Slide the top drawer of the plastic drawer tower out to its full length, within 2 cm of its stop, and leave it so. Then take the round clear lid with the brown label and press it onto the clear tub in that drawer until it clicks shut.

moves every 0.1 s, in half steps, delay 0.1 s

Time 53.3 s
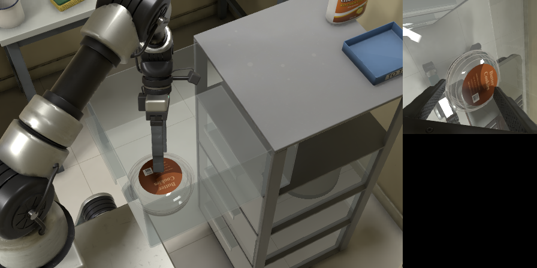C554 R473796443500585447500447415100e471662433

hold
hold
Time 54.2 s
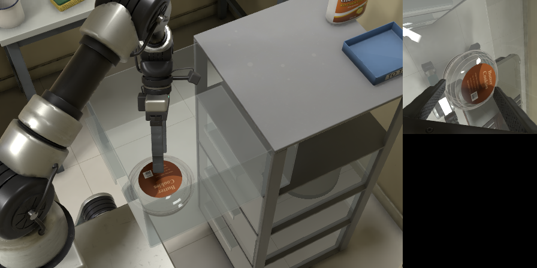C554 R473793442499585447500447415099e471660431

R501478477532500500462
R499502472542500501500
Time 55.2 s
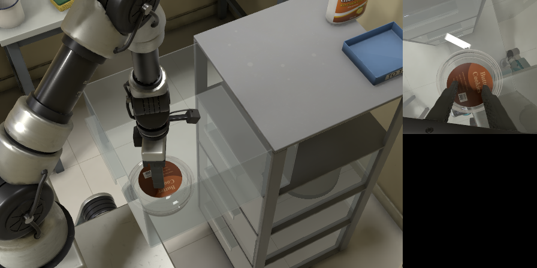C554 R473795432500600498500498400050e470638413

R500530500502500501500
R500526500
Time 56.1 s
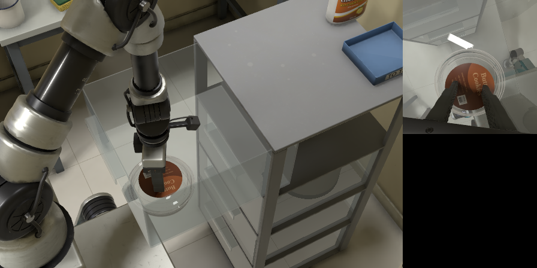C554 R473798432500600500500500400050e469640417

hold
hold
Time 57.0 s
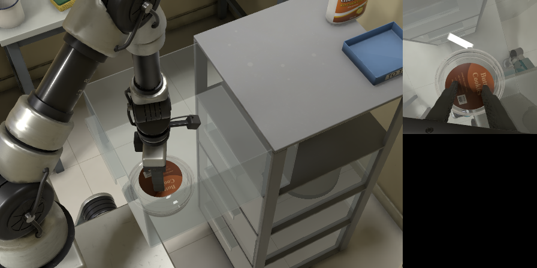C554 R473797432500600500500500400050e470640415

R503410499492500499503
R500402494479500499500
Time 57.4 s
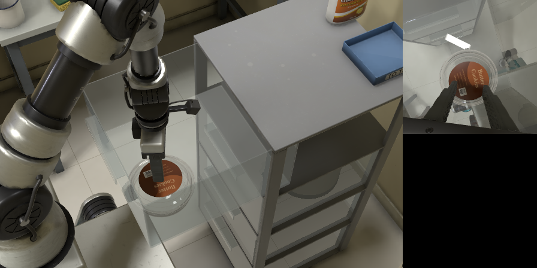C554 R473784432501600496499496400053e469631403

R497406489455500502517
R498406487455500502500
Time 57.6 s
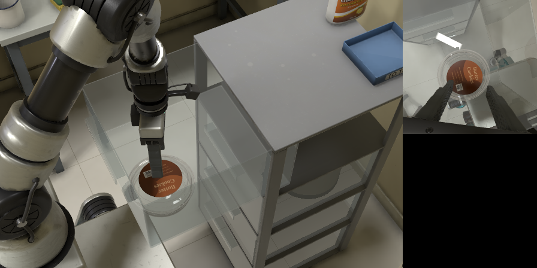C554 R474776431501599485499485401070e468629400

R496406488453500502516
R497406489454500500500
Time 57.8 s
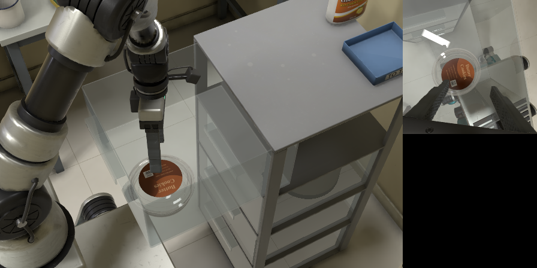C554 R473768430500596472500472404087e466628400

R497408489456500500517
R499422491462500500500
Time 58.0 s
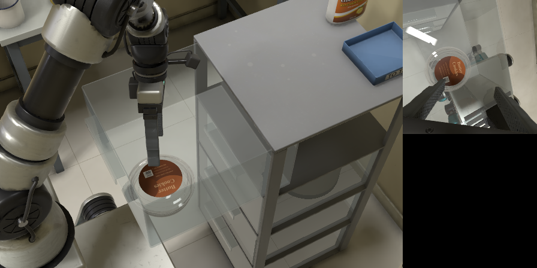C554 R473761429500592460500460408103e465627402

R500440494470502501500
R501466496481500500500
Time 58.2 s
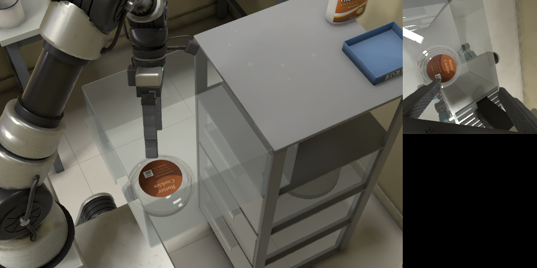C554 R473753428500586450500450414120e464628404

R501484498
hold
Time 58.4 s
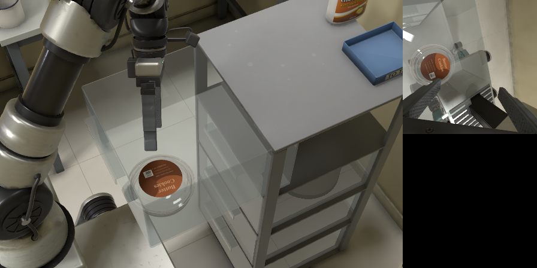C554 R473749428500583444499444417120e464629405

hold
hold
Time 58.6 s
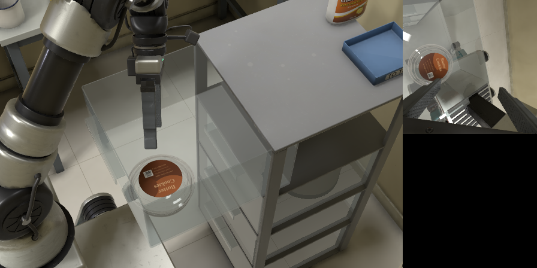C554 R473749427500582443500443418120e464629406

hold
hold
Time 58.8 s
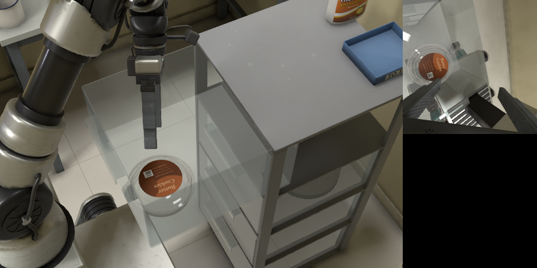C554 R473749427500582443500443418120e464629406

hold
hold
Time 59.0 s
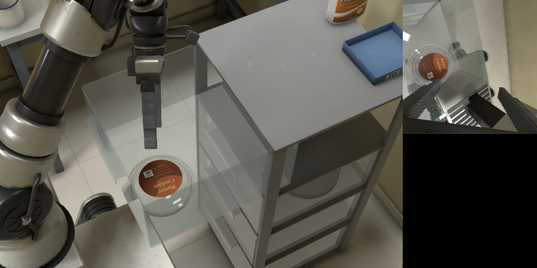C554 R473749427500582443500443418120e464629406

hold
hold
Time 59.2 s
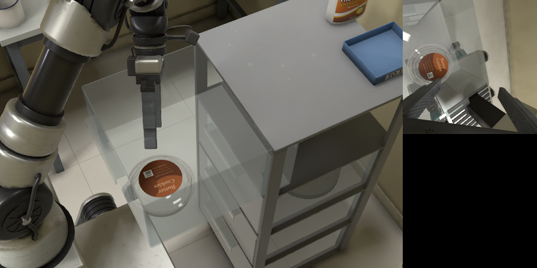C554 R473749427500582443500443418120e464629406

hold
hold
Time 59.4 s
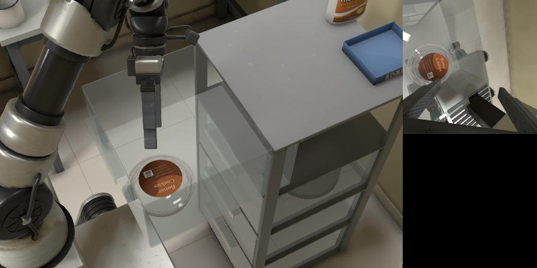C554 R473749427500582443500443418120e464629406

done
